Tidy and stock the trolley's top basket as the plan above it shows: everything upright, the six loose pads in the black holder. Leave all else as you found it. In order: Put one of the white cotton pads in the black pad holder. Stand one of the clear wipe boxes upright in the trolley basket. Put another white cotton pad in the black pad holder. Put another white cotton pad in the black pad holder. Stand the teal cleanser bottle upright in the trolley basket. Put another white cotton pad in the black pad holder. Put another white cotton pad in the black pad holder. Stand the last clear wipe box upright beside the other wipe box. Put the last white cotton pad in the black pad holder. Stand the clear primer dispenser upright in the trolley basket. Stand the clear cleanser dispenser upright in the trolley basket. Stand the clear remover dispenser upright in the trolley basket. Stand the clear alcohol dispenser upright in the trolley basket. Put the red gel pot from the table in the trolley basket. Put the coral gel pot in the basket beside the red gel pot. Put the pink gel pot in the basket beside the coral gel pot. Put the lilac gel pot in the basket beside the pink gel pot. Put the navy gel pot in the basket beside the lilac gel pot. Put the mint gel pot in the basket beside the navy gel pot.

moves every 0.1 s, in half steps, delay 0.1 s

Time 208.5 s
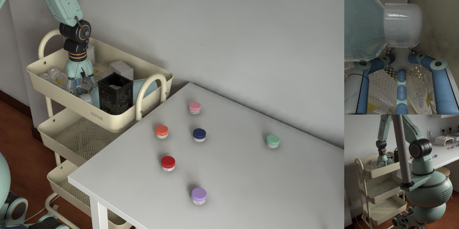C539 R434711536500600500400500510030t500477646i520511646m480512646e412573500

Rt500505500i496498500m503498500
hold
Rm503498500
Rt500505500i496498500m504498500
Ri496498500m504498500
Rt500505500i496498500m504498500
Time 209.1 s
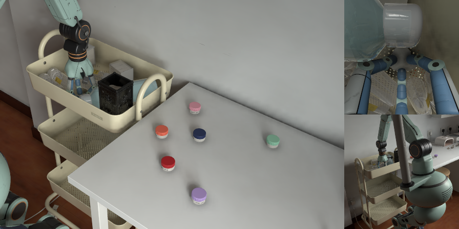C539 R434711536500600500400500510021t500482646i516509646m484510646e412573500

Rt500505500i496497500m504497500
Rt500505500i496497500m504497500
Rt500505500i496497500m504497500
Rt500505500i496497500m504497500
Rt500505500i495497500m504497500
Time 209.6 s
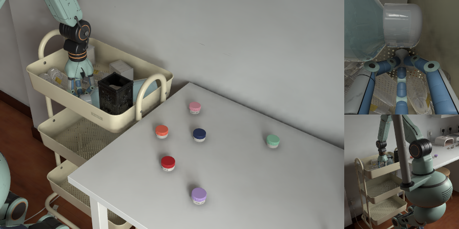C539 R434711536500600500400500510008t500489647i511506647m489506647e412573500

Rt500506499i494497499m505497499
Rt500501499i498499499m506496499
Rm507496498
Rt500506497i494496497m505497497
Rt500510496i489494494m509495494
Rt500513494i485492492m513493492
Rt500513494m513492492
R500502500
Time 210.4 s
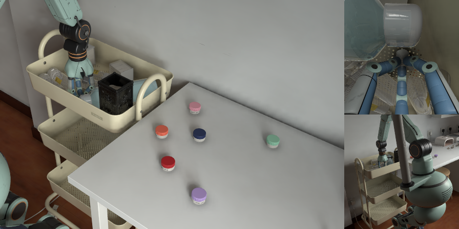C539 R434711536500600500400500510005t500491648i509506648m491506648e412573500

R500494500
R500484500
R500466500
R500454500
R500460500
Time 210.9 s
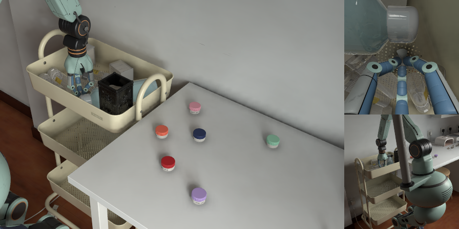C539 R434706536500600500400500510005t500491648i509506648m491506648e411570498

R500474500
R500488500
hold
hold
R503480499
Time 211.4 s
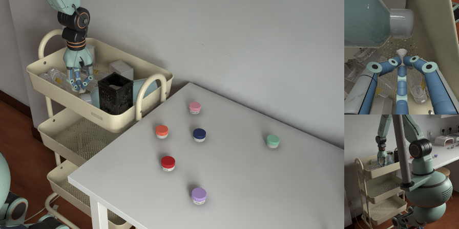C539 R434701536500600500400500510005t500491648i509506648m491506648e409566494

R504458497500502500500
R509430491500506500500
R516408486500506500500
R527402477500506500500
R537410469500508500500
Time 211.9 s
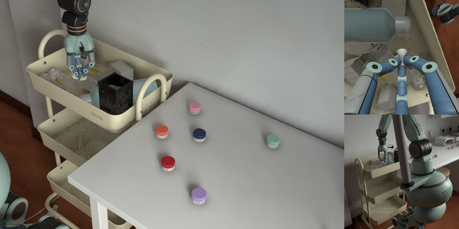C539 R437684534500600501401500513005t500491648i509506648m491506648e405559486

R549416459500508500500
R556424454497506501500
R564436447497506501500
R572446439498508499500
R576460435500508500500
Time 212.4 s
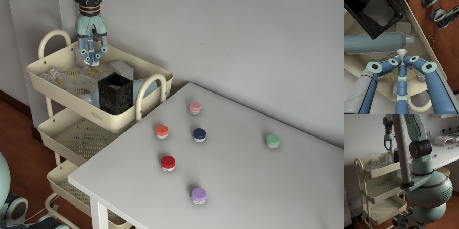C539 R452663521500600500402500520005t500491648i509506648m491506648e401551472

R575478434500506500500
R565504445498506499500
R549528459498506499500
R529550476
R511558492
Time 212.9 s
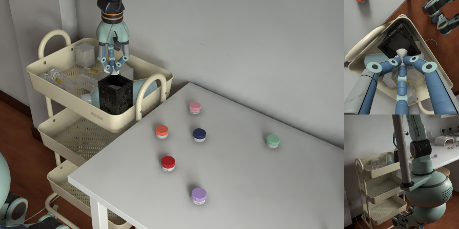C539 R469663506500600500403499526005t500491648i510506648m491506648e406551469

R501550498
R498536499
R500518500t500507496i490494494m508494494
Rt500498498i499499497m499499497
Rt500491499i505502499m494502499
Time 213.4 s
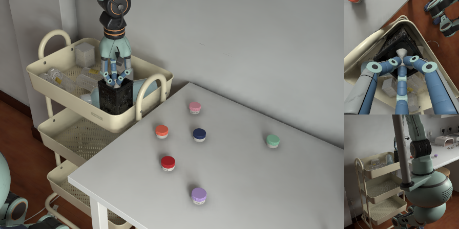C539 R469673506500600500403500525005t500491648i510506648m491506648e412555472

Rt500491499i506503499m493503499
Rt500491500i507504500m493503500
Rt500497500i503502500m497502500
hold
Rt500501500
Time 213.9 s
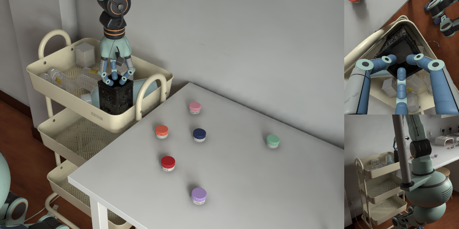C539 R469673506500600500403500525021t500481646i516509646m484509646e412555472

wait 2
R500486500
R499474502t500493500i506503500m494503500
R498470508498504499500t500481500i516509500m484509500
R498472517496508498500t500473500i526515500m474515500
R498482523496512498500t500466500i532518500m468518500
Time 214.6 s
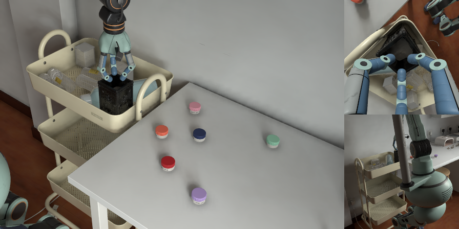C539 R469669506500600500404501527034t500474647i521512646m479512646e410553471

R496494527496514498500t500468500i530517500m470517500
R495500529495514497500t500478500
R495502529495514497500
R495502529495514497500
R496504527496514498500
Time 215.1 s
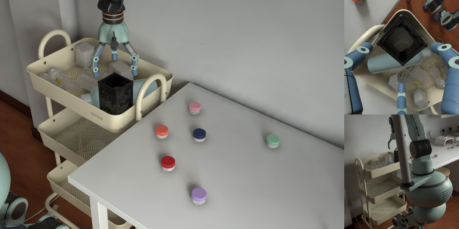C539 R468666514502600495408504538117t500433647i558533647m443533647e409554474

R495506529497514496500
R495508529495514496500
R496508527495514496500
R496510527495514497500
R496510527496514498500
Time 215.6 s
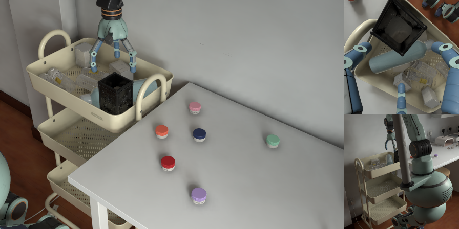C539 R467668521504599490414509550119t500433647i559534647m442534647e411557479

R496512527497514496500
R498514523495512496500
R496516522495514496500
R496518522495514496500
R497518521497512496500
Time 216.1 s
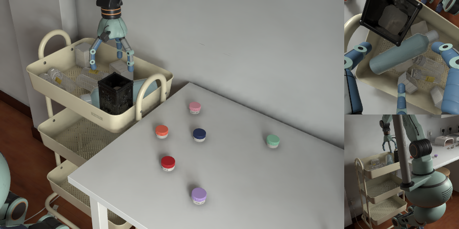C539 R466672528506599486421513560119t500433647i559534647m442534647e412561484

R497520519498512495500
R497520519496514494500
R496522518495514496500
R497524516495514496500
R497526514496514494500
